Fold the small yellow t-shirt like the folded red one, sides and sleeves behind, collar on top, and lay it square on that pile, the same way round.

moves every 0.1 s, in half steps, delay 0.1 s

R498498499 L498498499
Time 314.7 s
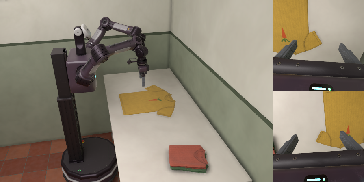C530 R503701633500600500487500599110e441631590 L502711744500600500487500599110e430634770

hold
R499498497501498498500
R499498491501496498500
R500496485501494496500 L496500501
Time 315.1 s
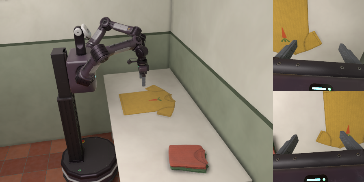C530 R503701633501600500485500599110e441631589 L502711744500600500487500599110e430634769

R502494480504490495500e486496491
R502494473504488495500e480496490
R501494469504486493500e478498485
R503494465505482491500e473500479
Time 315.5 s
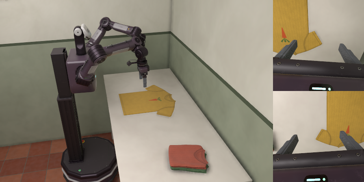C530 R504700628504600503478498597110e437630587 L502711744500600500487500599110e430634770

R504494461506480489500e470502476
R503494459507476490500e467504473
R499496458508474488500e463508470
R496500459509470486500e460512466
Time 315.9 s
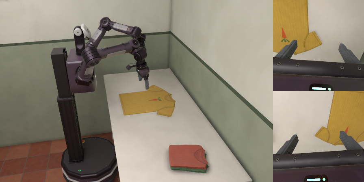C530 R505699619511599510461495592110e430631580 L502711744500600500487500599110e430634770

R495502463509468484500e459516464
R496504467512466483500e457520463
R495508471513462479500e456526461
R493514477514460477500e456534461
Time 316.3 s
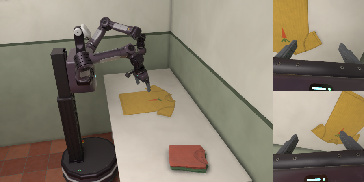C530 R505700611519596522439494579110e419635572 L502711744500600500487500599110e430634770

R490516486514462477500e460540460
R488520492514464475500e462546461
R487522500516468476500e466552462
R487528507517474478500e474560462
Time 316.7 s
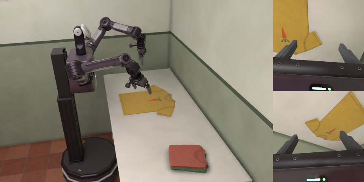C530 R503705608527588539418500557110e409644562 L502711744500600500487500599110e430634770

R486534510520482483500
R486538517520488490500
R486544525518492495500e502570473
R484548537518496504500e513578473
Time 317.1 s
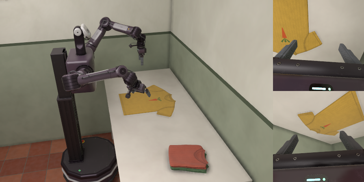C530 R501713610530578555411502546110e403658554 L502711744500600500487500599110e430634770

R483550547517498507500e523576480
R482550557514496509500e530572484
R478546569512492510500e541568490
R475544578510486509500e550564495
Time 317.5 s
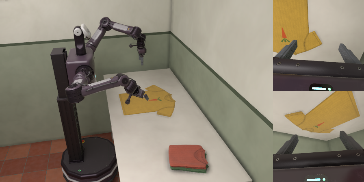C530 R498724621524572565410491543110e407674550 L502711744500600500487500599110e430634770

R473540584506482508500e557554499
R470534587502482507500
R465532585498480508500e566540510
R462530580494476505500e570526518 Le505500497
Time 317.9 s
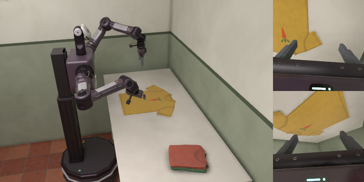C530 R492733640511570570406484530110e418685550 L502711744500600500487500599110e430634770

R460528573491474503500e571512520
R455530568485474501500e571504527
R455528555482476498500e565494527
R458528539480476498500e563484526
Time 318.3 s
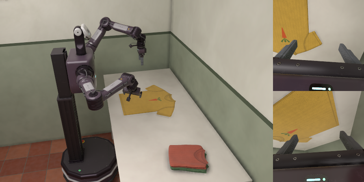C530 R483740655496576564402484513110e433689554 L502711744500600500487500599110e430634770

R460528527478478497500e558476529
R465528516476480497500e554468530
R471528505475480494500e549464532
R477526495473482492500e542460534
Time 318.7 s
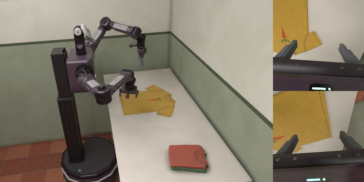C530 R476746660489587549401488499110e444683560 L502711744500600500487500599110e430634770

R481522486473484492500e536460532
R486520479473486492500e531460533
R489518474475488492500e524456531
R495514469475490492500e520456529
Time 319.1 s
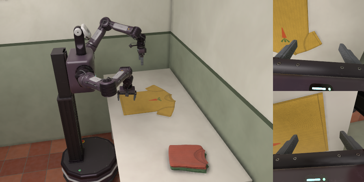C530 R472751656490595529401493489110e452675567 L502711744500600500487500599110e430634770

R498512466476492490500e516460528
R500508466478492491500e513464525
R501504469482494492500e509470524
R503502471483496493500e507474519
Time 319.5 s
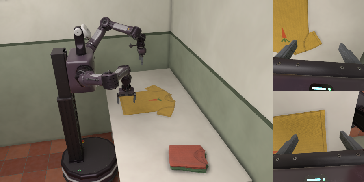C530 R473754649495599512401497484110e455666572 L502711744500600500487500599110e430634770

R504502474485496493500e505476516
R503502478489496496500e505480516
R501500484490498497500e505486512
R501498490e502490507
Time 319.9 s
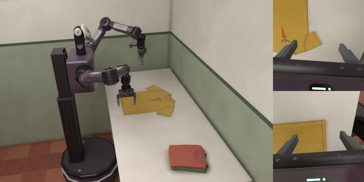C530 R474755643499600502402499481110e455661575 L502711744500600500487500599110e430634770

hold
R499498497498500499500
hold
hold
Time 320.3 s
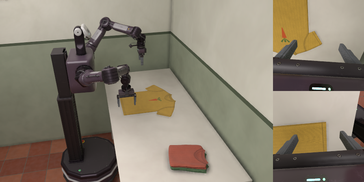C530 R474755642500600500402500481110e455659576 L502711744500600500487500599110e430634770

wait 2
R496498501
hold
R496498501
hold
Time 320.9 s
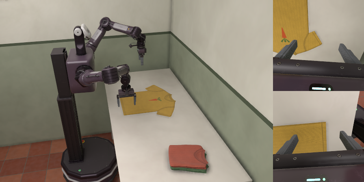C530 R474754642500600500402500481110e455659576 L502711744500600500487500599110e430634770

hold
L496500499500502500500
L494504498500504500497
L491508495500508500500
L485512493500512500493
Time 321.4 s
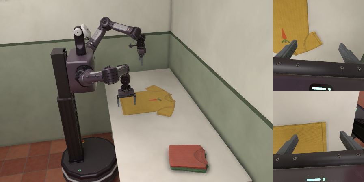C530 R474754642500600500402500481110e455659576 L502712744500600500489500599110e430634770

L482518490500516500500
L477522486500518500495
L473528485500522500500
L469532484498528499494
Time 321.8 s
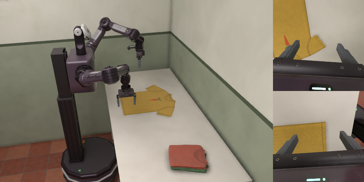C530 R474754642500600500402500481110e455659576 L498717741499600500502500600098e429635772

L468536482498530499500
L467538479500532500494
L467538479500534500500
L465538478500532500494
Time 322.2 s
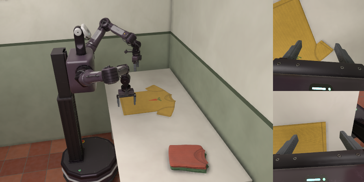C530 R473754642500600500402500481110e455659576 L491725737500600500526500597086e428637776

L465540478500532500500
R498502499500500500492 L464540480500532500494e508518513
R498504499 L466538481498532499500e510520514
R499506502500500500483 L466538481500532500494e513522511
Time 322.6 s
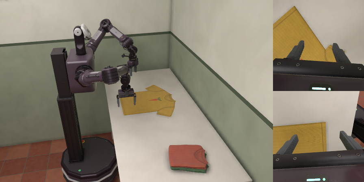C530 R473755642500600500402500481110e455659576 L484734732500600500549500587074e429640779

R499508502 L466538481500534500500
R498510499500500500474 L465538478500534500494
R498510499 L465538478500532500500e516520503
R498510499501500498490 L465540478500532500494e521530507
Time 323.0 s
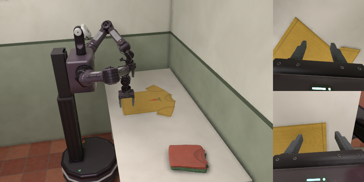C530 R474757642500600500402500481084e456660576 L477743728500600500569500572062e431643780

R497510501 L467538479500532500500
R497510501500500500490 L466538481500532500494
R498510499 L464538480498532499500
R498512499500500500491 L465538478498532499495
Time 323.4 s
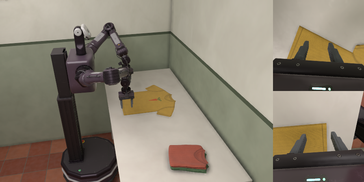C530 R474760642500600500402500481064e457661577 L470752723500600500585500553050e435648780

R498512499 L469536480500532500500
R498510499500500500491 L470534482500530500496
R497510501 L473530485500524500500
R497510501500500500494 L477526486500520500500
